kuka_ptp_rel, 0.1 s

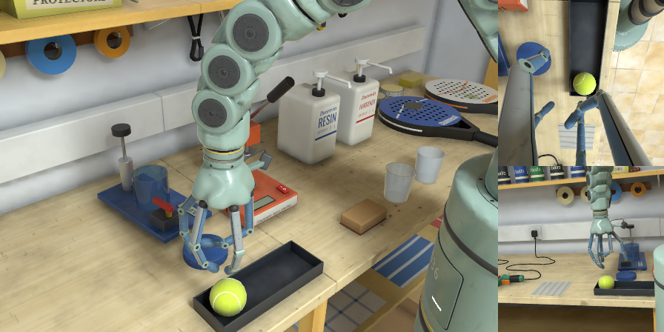R joints 16 14 -20 22 38 16 -98, 500 7 114, 1 -1 -100, 12 99 -1, 80, tips 0 -102 190, -33 11 144, 11 15 191, -11 15 192, -62 -20 192. Torso joints 242. Camera 422 599 638, 5 -87 -49, -100 -7 1

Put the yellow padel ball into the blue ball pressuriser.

GRIP(80.1)
